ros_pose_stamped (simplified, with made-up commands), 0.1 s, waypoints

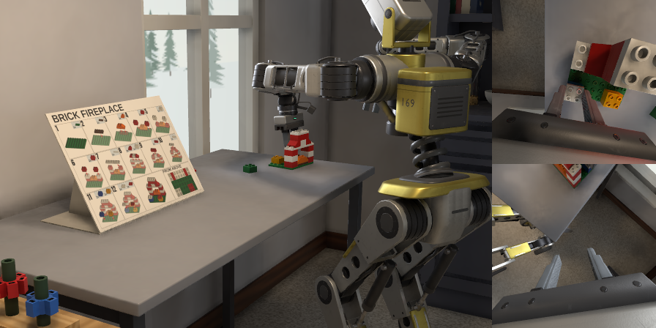R 391 -196 183, 3 23 -97, 99 -16 0, 50. L 523 35 41, -11 -5 -99, -37 93 -1, 32. Base. Camera -1263 1273 479, 84 -50 -22, -51 -86 0
right_pose: {position: {x: 0.3906, y: -0.1959, z: 0.1826}, orientation: {x: -0.756, y: -0.644, z: -0.089, w: 0.077}}
right_gripper: {position: 0.0503}
left_pose: {position: {x: 0.5234, y: 0.0350, z: 0.0408}, orientation: {x: 0.186, y: -0.981, z: 0.015, w: 0.058}}
left_gripper: {position: 0.0316}
base: {forward: 0.0000, left: 0.0000, turn_left: 0.000}

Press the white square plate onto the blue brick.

right_pose: {position: {x: 0.3906, y: -0.1956, z: 0.1821}, orientation: {x: -0.755, y: -0.644, z: -0.094, w: 0.079}}
left_pose: {position: {x: 0.5234, y: 0.0356, z: 0.0378}, orientation: {x: 0.186, y: -0.981, z: 0.012, w: 0.061}}
left_gripper: {position: 0.0496}
base: {forward: 0.0001, left: 0.0000, turn_left: -0.001}
